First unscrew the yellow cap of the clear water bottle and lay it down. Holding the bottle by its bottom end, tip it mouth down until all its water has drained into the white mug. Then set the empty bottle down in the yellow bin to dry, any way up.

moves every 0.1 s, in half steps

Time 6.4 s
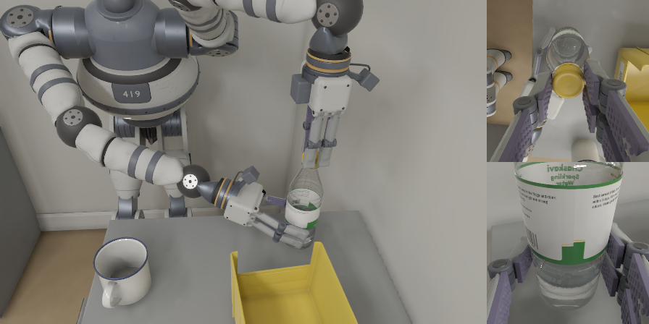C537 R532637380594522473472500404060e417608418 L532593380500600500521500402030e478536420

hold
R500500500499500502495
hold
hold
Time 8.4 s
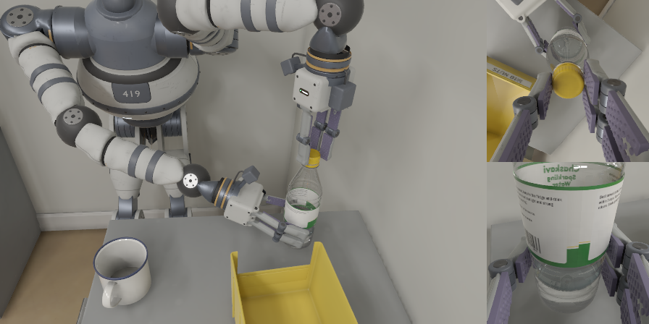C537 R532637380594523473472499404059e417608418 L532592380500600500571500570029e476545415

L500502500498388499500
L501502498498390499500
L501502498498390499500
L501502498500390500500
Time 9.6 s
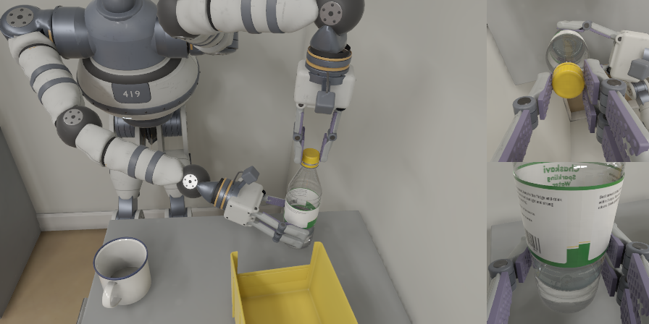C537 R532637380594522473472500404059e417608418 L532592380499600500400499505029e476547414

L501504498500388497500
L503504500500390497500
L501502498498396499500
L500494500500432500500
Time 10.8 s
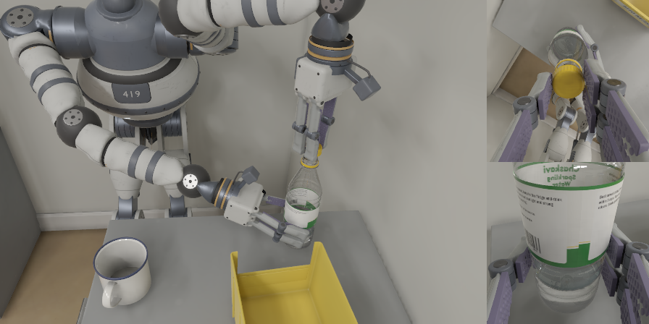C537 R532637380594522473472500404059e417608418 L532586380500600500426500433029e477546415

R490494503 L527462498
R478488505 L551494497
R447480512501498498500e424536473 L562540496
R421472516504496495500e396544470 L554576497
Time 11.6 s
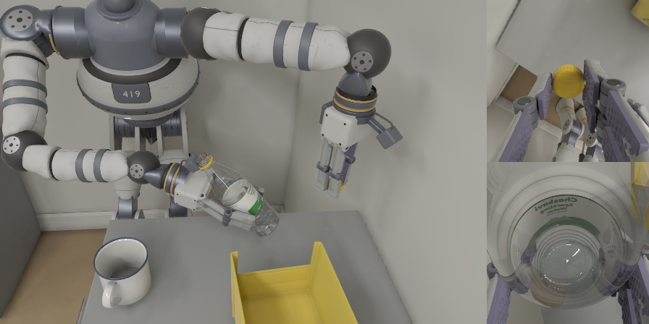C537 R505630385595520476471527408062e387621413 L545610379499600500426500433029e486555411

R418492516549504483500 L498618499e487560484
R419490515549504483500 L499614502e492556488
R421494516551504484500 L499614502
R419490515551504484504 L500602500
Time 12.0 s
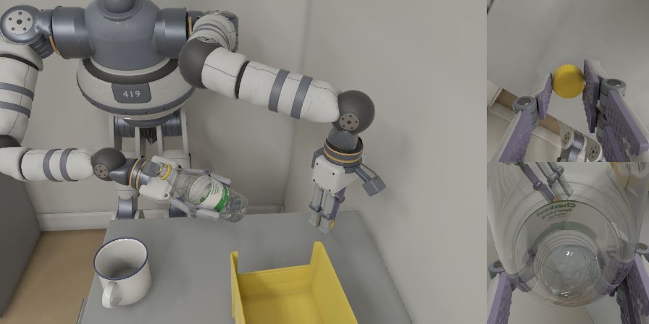C537 R489629389596517479473559424059e370625416 L544633379499600501426500433029e484566408

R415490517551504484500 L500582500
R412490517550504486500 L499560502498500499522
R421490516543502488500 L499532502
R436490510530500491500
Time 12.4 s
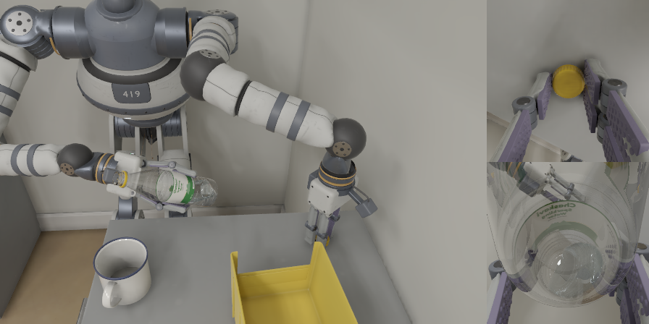C537 R472627392597515481477582447059e353624420 L544643379500600500426500433037e485572407

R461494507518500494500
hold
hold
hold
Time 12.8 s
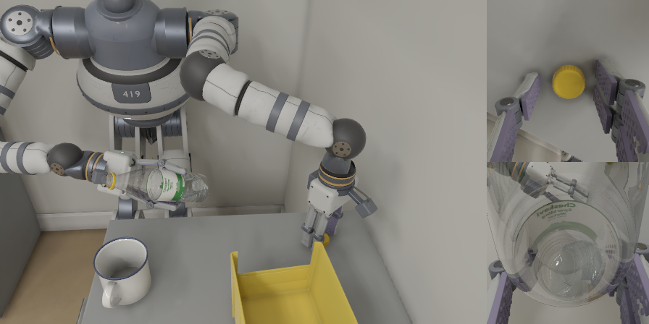C537 R469626392597514482479585451059e348622421 L544643379500600500426500433052e485572407

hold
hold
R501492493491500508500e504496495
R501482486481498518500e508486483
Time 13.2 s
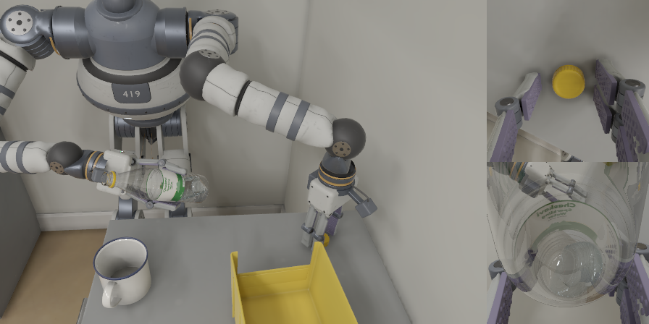C537 R469625392597517482476582448059e348622421 L544643379500600500426500433052e485572407

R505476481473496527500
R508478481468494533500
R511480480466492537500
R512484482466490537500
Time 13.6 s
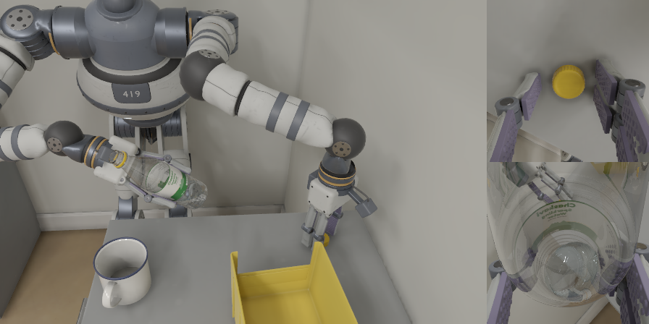C537 R471621388592535480462561430059e352614413 L544643379500600500426500433052e484572407

R514488483467488535500
R517490485467486535500e538440459
R517494488468484536500e543440462
R519500489470482538500e546440468
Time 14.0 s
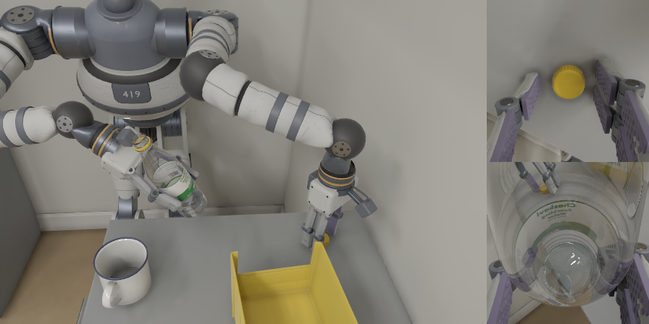C537 R474620385583552480458533415059e359601404 L544643379500600500426500433052e484572407

R517504488472480539500e548438472
R517508488473478537500
R518518487474476536500
R518526487478478534500
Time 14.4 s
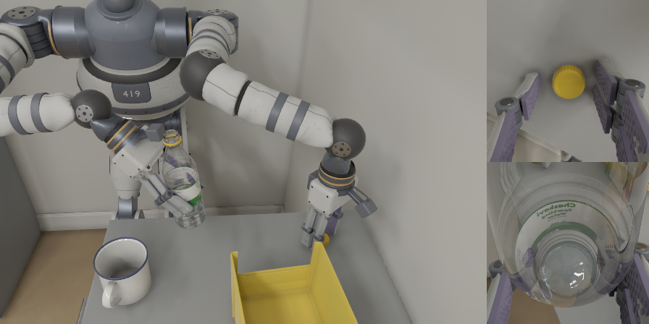C537 R478623382570568481468507406059e369590399 L544643379500600500426500433052e485572407

R510534485484484523500
R500536484e513510500
R496530489
R498520496
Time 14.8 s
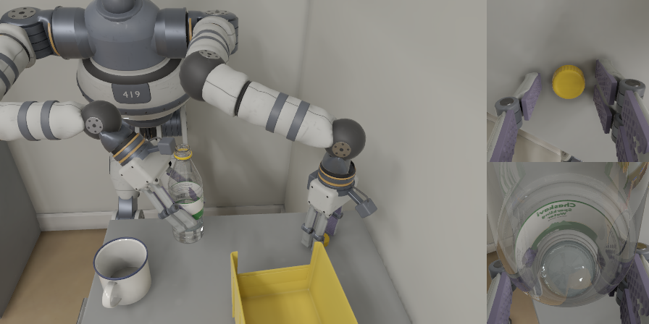C537 R478629380566572481472500404059e373589398 L544643379500600500426500433052e485572407

hold
hold
hold
R500500500500500500529
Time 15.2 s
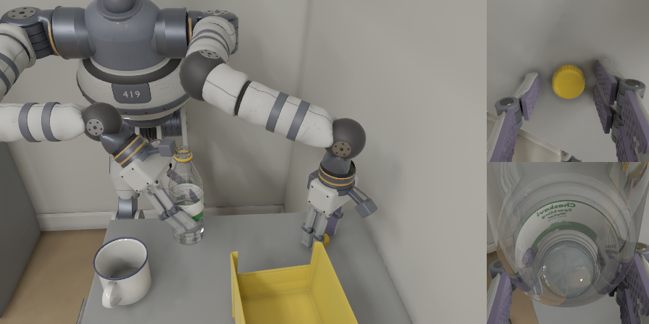C537 R478630380566572481472500404059e373590398 L544643379500600500426500433052e485572407

hold
hold
hold
hold
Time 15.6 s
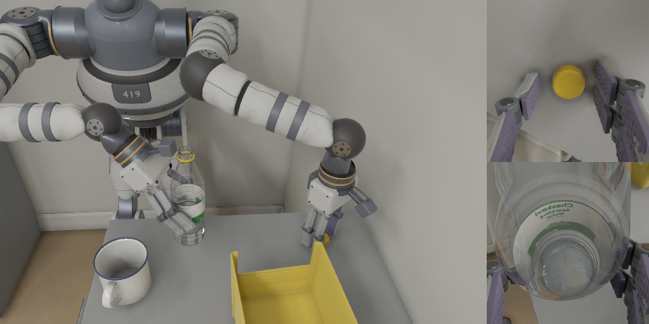C537 R479630380566572481472500404081e373590398 L544643379500600500426500433052e485572407

hold
hold
hold
hold
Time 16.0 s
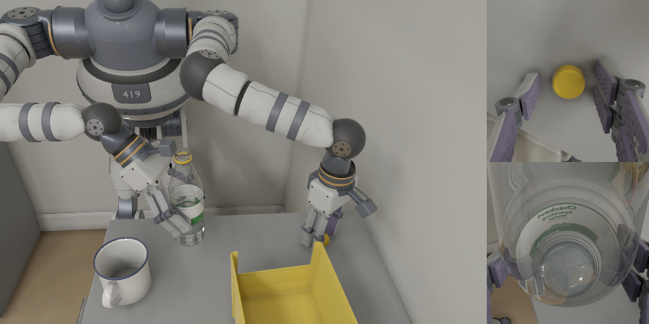C537 R479630380566572481472500404088e373590398 L544643379500600500426500433052e485572407

R498506499497500490500
R497512500495500478500
R497516500491500470500
R499514502491500467500e458544518
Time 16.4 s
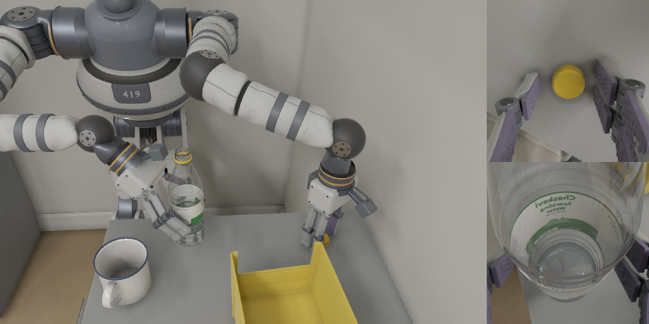C537 R478632380576561477472499404088e368595400 L544643379500600500426500433052e485572407

R499514502490500464500e460550522
R498514503492500463500e462564531
R498516503490500464500e467576538
R497512500490500464500e475578544
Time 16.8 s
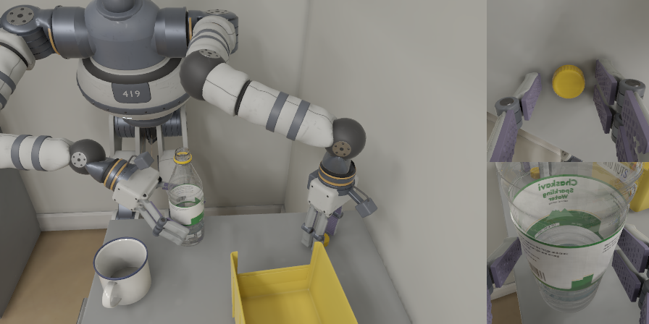C537 R478635380588539474472500404088e361606406 L544643379500600500426500433052e485572407

R497516500491500467500
R496514499492500471500
R497510500495502481500
hold
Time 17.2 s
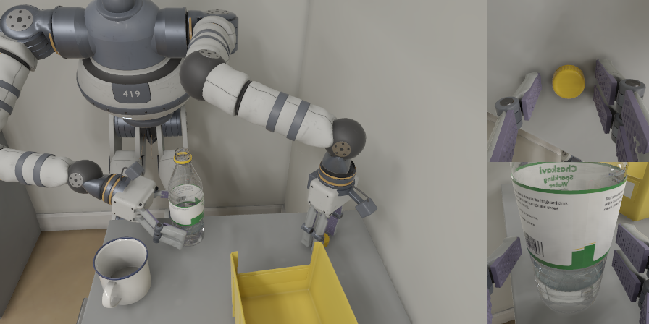C537 R477637380593523473472500404088e358618413 L544643379500600500426500433052e485572407

hold
R501500498500500500468
hold
R500500500
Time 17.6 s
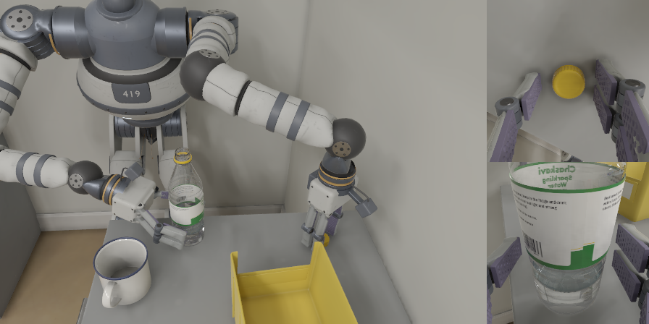C537 R477637380593522472472500404088e358619414 L544643379500600500426500433052e485572407

hold
hold
hold
hold
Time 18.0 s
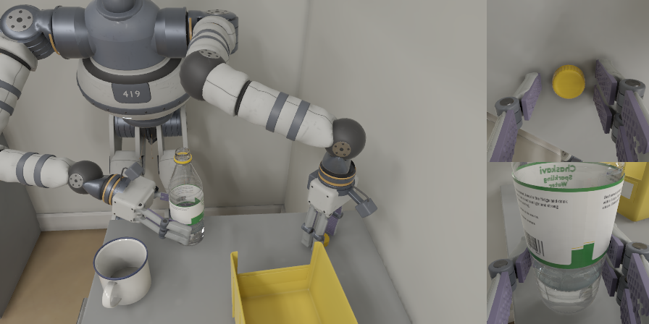C537 R477637380593522472472500404059e358619414 L544643379500600500426500433052e485572407

hold
R500500500500500500496
hold
hold
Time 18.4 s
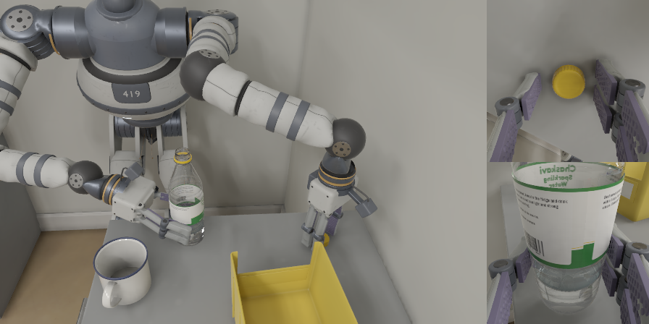C537 R477637380593522472472500404059e358619414 L544643379500600500426500433052e485572407

hold
hold
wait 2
R499488502
R496478505504498495500
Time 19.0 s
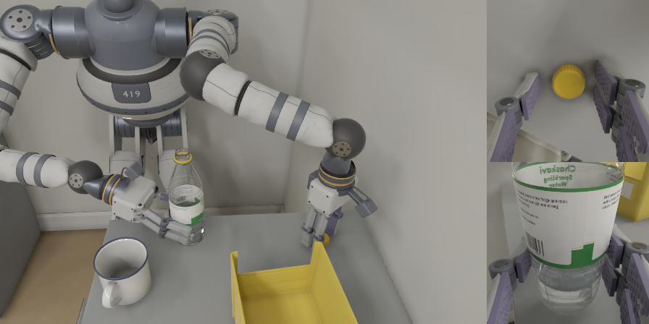C537 R477637380593522472472500404059e358619414 L544643379500600500426500433052e485572407

R494470511519500489500
R490474515537502483500
R488478518545504482500
R488484518548504482500
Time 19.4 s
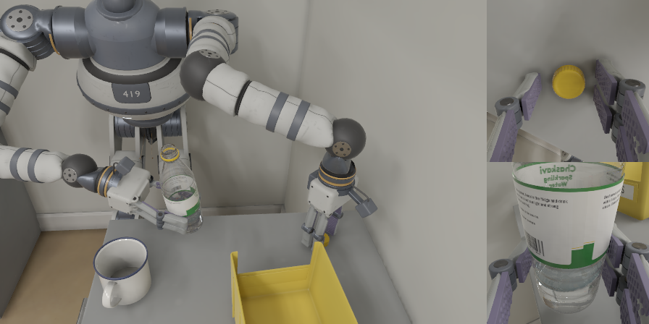C537 R475631383595519476472522407059e355618414 L544643379500600500426500433052e485572407

R488488518549504483500
R489488520549504483500
R488490518549504483500
R488488518548504482500
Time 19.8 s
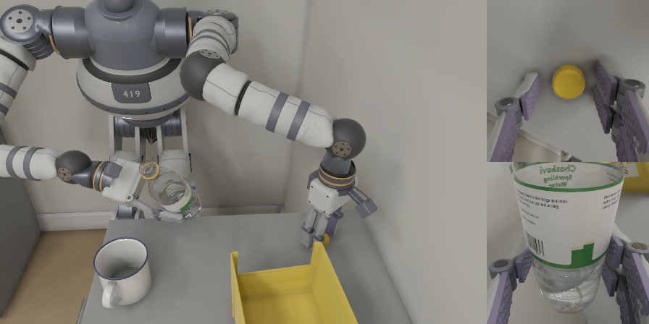C537 R473629387596515478473556422059e352620417 L544643379500600500426500433052e485572407

R488490518548502485500
R488488521547502486500
R489490520540500488500
R491492518530500491500
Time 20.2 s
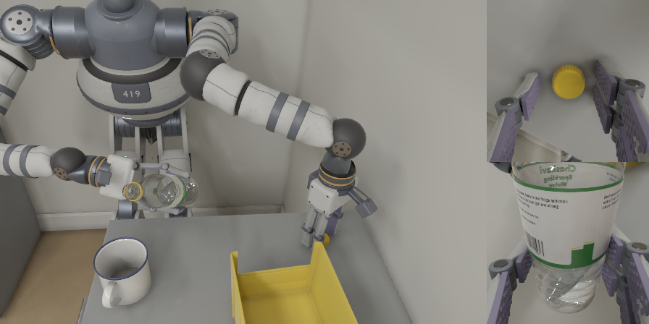C537 R470627391597512481479580444059e349622420 L544643379500600500426500433052e485572407

R495496509518500494500
R498498503
hold
hold
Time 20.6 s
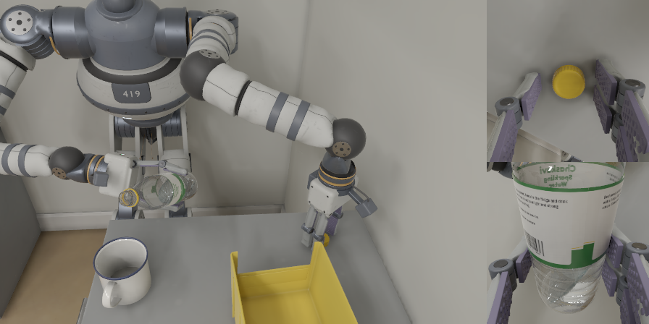C537 R470626392598511482482585451059e348622421 L544643379500600500426500433052e485572407

R502500501510500497500 L500486500500500500504
R503500502521502493500 L500472500e497492500
R502498504530502491500 L498454499499504502500e496482502
R502498504534504489500 L498444499498510503500e500472503
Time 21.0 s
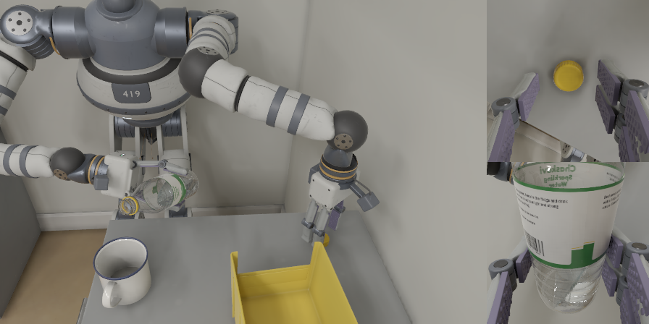C537 R470626393598509483485591462059e349623421 L544639379500600499425500434056e484570408

R503492502537502489500 L497438498492518507500e503458505
R505488504537502489500 L495438496491524508500e508458506
R502478501537502489500e507518513 L492438494487530510500e509458507
R502472501537502489500 L492438494485532509500e508458509
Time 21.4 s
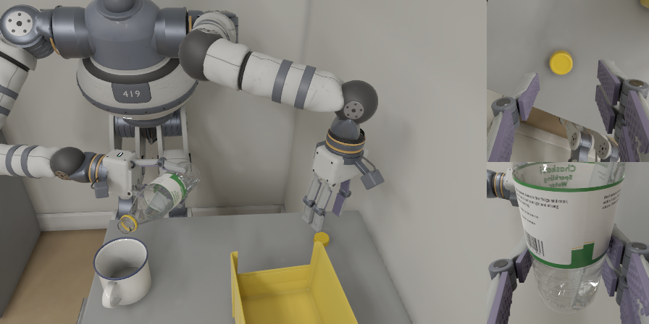C537 R471624393598506483492599487059e350625423 L543626378494600493416492446056e485562409

R501468498539502490500 L489442494485534509500e511460509
R501462496537502489500 L486438492483534509500e508456512
R498460493537500489500 L483440489483536509500e507462511
R496454489537500489500 L483438489479538507500
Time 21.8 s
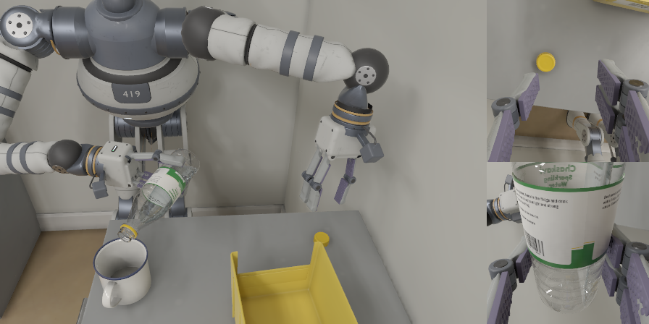C537 R471616392599503484499599514059e352628425 L541613377486598484407481470056e486553411

R496456486537500489500 L482442488479538507500
R494456482536500490500 L480442489477538507500
R493454477536500490500 L480442489475538506500
R493454474537498489500 L479442488473538504500
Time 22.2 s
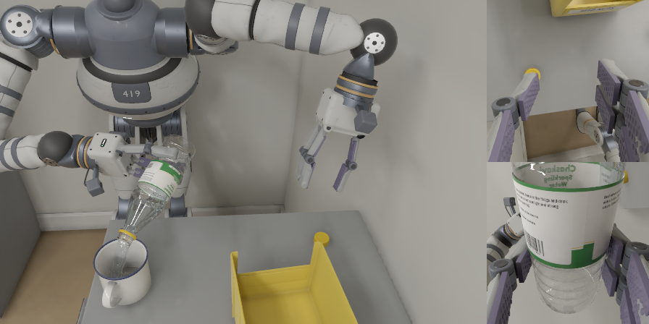C537 R469607389599500484506592539059e353627423 L537602375477594474403475499056e488545414

R492456471537498489500e499476476 L479442488475538503500
R489458468537500489500e496474476 L478440490473536502500
R486458463537500492500e493470474 L479440491473536502500
R486460460537498492500e493468477 L481440492472534500500
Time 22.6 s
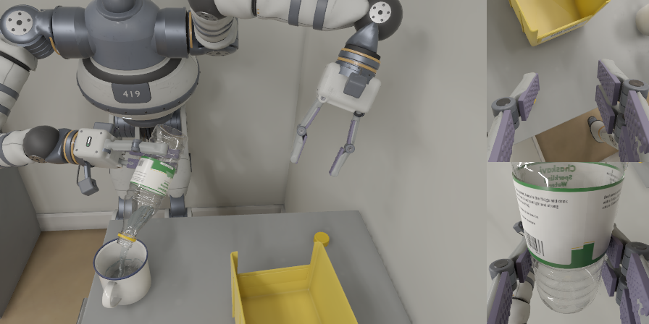C537 R467599383599497485512577562059e352622418 L532590372467588464407477529056e488538418

R485462458537498492500e497470478 L481440492472532500500
R487464456539498490500e499474482 L481440492471530498500
R485468455539498490500e499476482 L479440494473530499500
R485470452537498489500e505480484 L481438495474528497500
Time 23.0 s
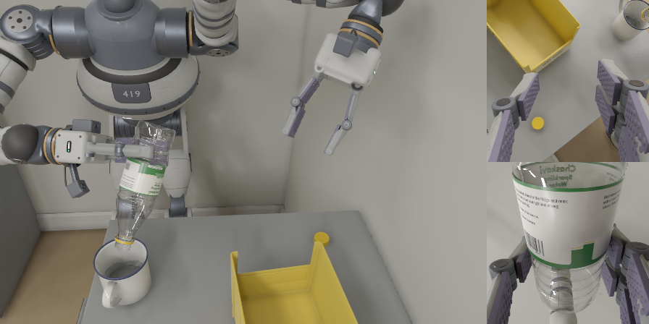C537 R464591374599494486515557581059e352616414 L528577371460580456416486552056e489532422

R484474449539498490500 L483440496474524497500
R484476449537496492500 L484440495476522498500e502480517
R485482455532498492500e508482486 L487450497481518498500
R490488464523498493500e504484488 L491462498486512499500
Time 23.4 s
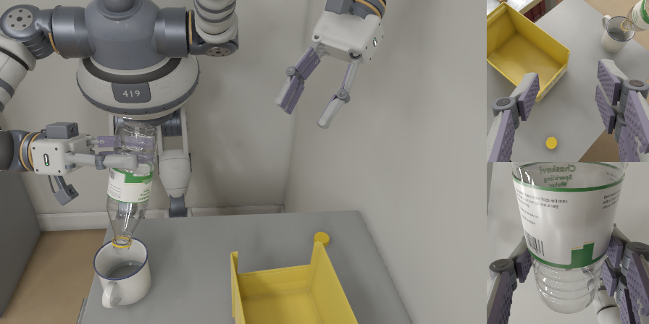C537 R461586364599491487515533593059e354613411 L525566370454573450425498566056e490528426

R493496479514500496500e501492493 L494480498493506499500
Re502498497
hold
hold
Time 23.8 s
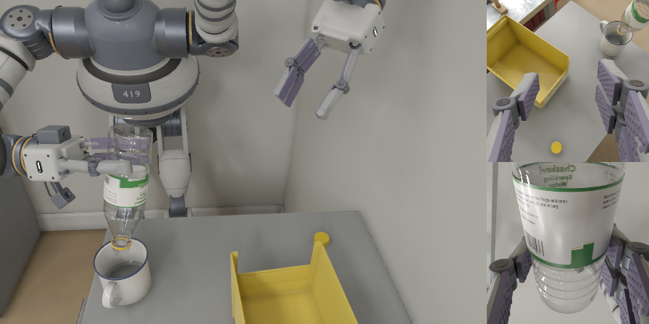C537 R460586362599490486516527595059e354612410 L524563370453572449427500568056e490527427

R500500500
hold
hold
hold
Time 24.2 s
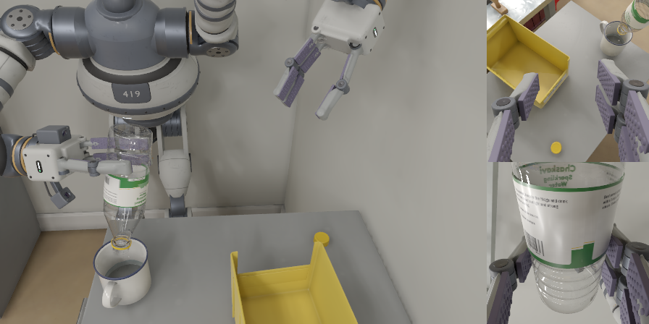C537 R460586361599490486516527595059e354612410 L524563370453572449427500568056e490527426

hold
hold
hold
hold
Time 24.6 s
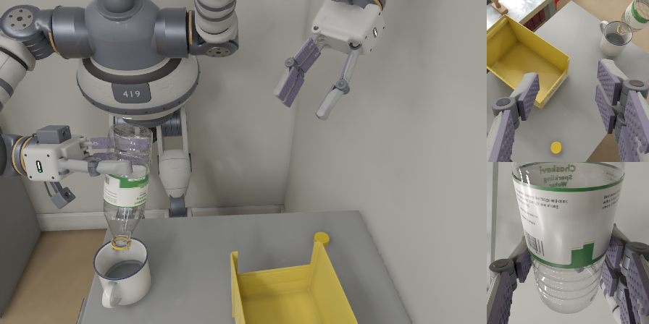C537 R460586362599490486516527595059e354612410 L524563370453572449426500568056e490527426

hold
hold
hold
R516502500486502504500
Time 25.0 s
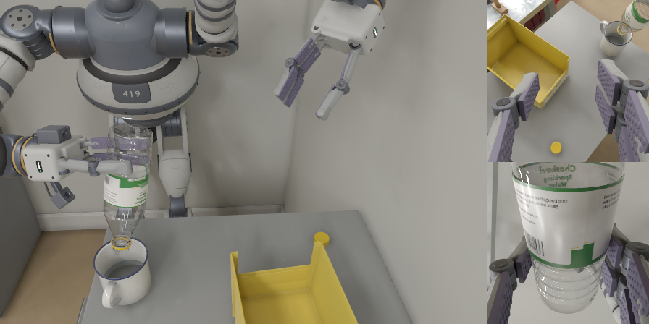C537 R460586362599490486516527595059e354612410 L524563370453572449426500568056e490527426

R530506501471504508500
R544512502454508512500
R548520500442510515500
R548522500435512517500
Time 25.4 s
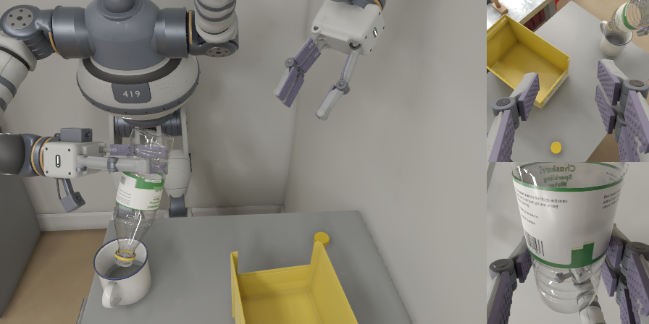C537 R468588362599493484517554582059e359611409 L524563370453572449426500568056e490527426

R548522500434510519500e530498491
R546522501435510520500e527496491
R543522501434508522500e527492491
R538520500434508522500
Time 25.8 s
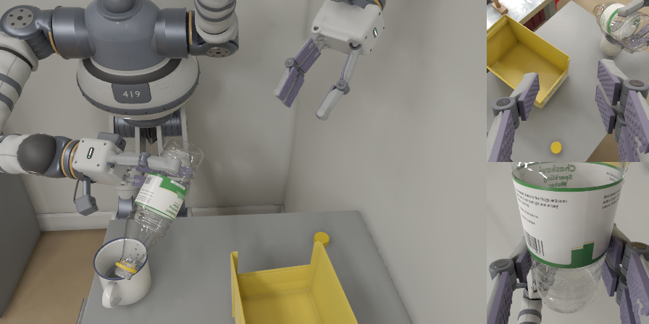C537 R478593362598498480511587548059e365611407 L524563370453572449426500568056e490527426

R538520500434506522500
R538522500436506523500
R538522500436504523500e526484490
R537522499434504524500e527488491
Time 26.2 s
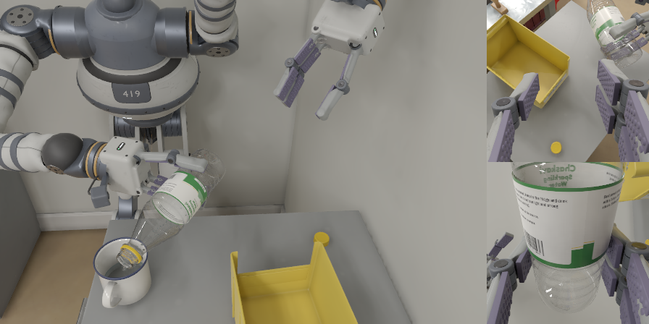C537 R486597362597503476498600505059e370607405 L524563370453572449426500568056e490527427

R537522499436504526500e529490492
R538520500436502526500e532488492
R538518500436500526500
R538522500436500526500
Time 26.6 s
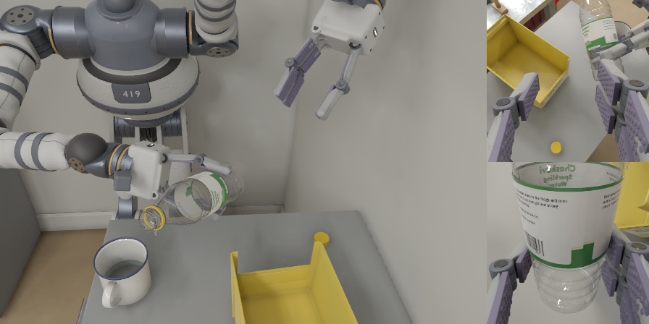C537 R493601362596509472481590461059e376605403 L524563370453572449426500568056e490527427

R540522498436500528500
R540524498438500530500
R541522500438498530500
R543524501438496530500
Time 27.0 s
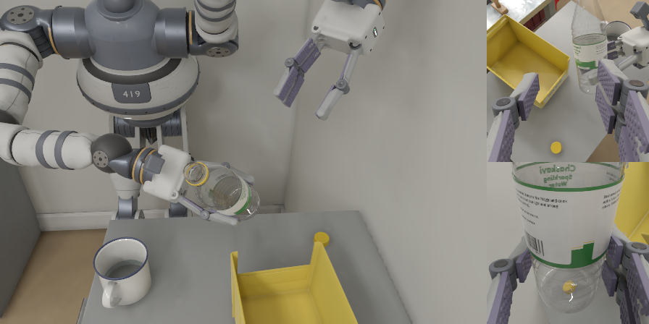C537 R502605362594514468466560427059e384602402 L524563370453572449426500568056e490527426

R544526499438496530500
R548528500439496531500
R550528502442496531500
R550526502453496527500
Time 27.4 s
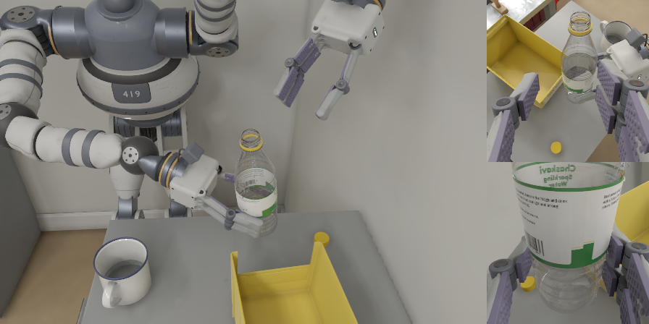C537 R511610362591519464461517409059e394598403 L524563370453572449426500568056e490527426

R543524501469498519500 L498504499
R528516500484500510500 L485524483
L471544469
L465550464
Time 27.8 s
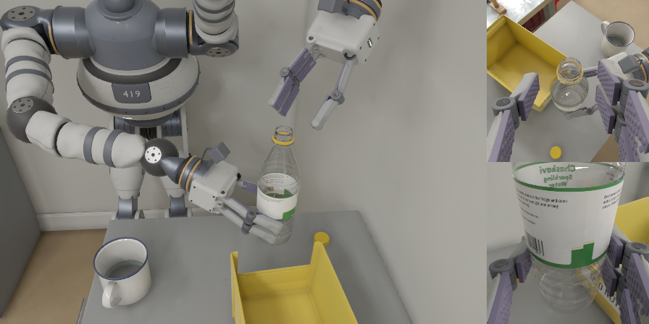C537 R517614362590522462461500408059e402597405 L522567367453572449426500568056e488529425

L472540470500500500469
L485522483
hold
L500500500
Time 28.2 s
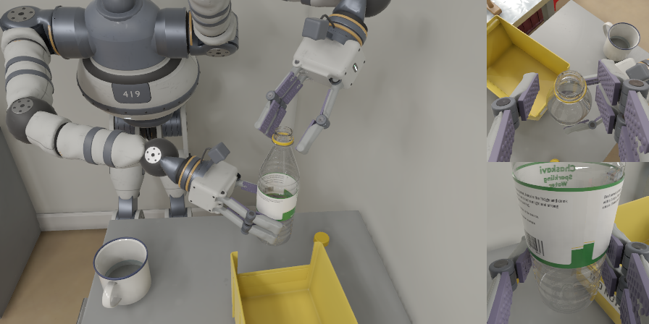C537 R517614362590522462461500408059e401597405 L518573363453572449427500568056e485531423

hold
hold
L500500500
hold
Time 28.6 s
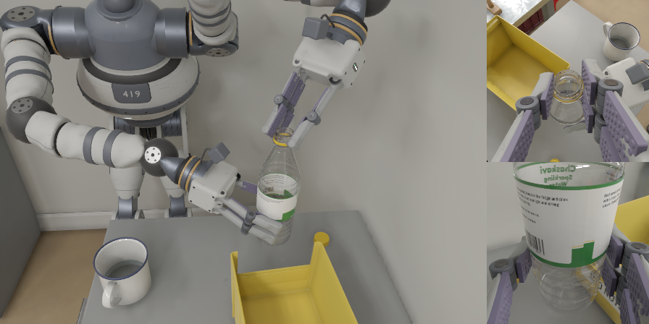C537 R517614362590522462461500408058e401597405 L518573363453572449427500568026e485531423

hold
hold
R500500500500500500530
hold
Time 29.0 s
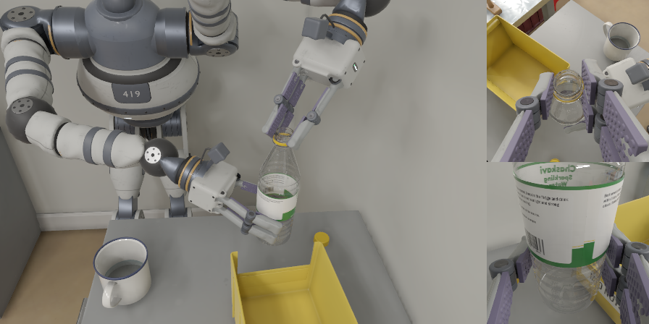C537 R517614362590522462461500408058e401597405 L518573363453572449427500568026e485531423

hold
hold
hold
hold
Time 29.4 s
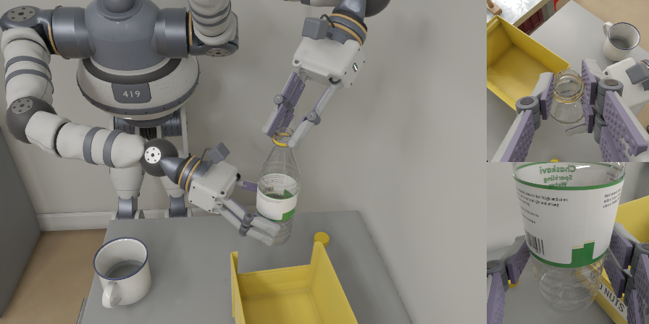C537 R517614362590522462461500408080e401597405 L518573363453572449427500568026e485531423

hold
hold
R485496506e481512498
R461490517e451522491
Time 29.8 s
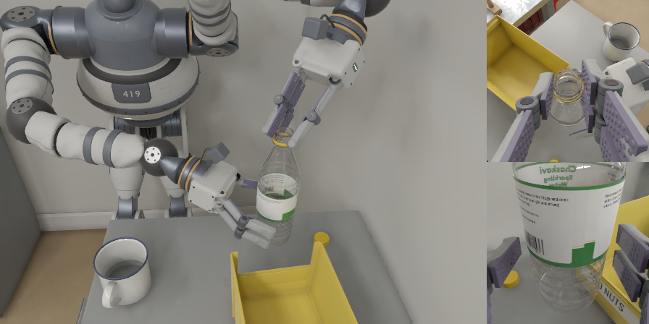C537 R517614362590522462461500408089e400597405 L518573363453572449427500568026e485531423

R432484528e422528486
R413480535e403524487
R413478535e405516491 L501498486498496499500
R427480531e423508494 L504498463498490499500
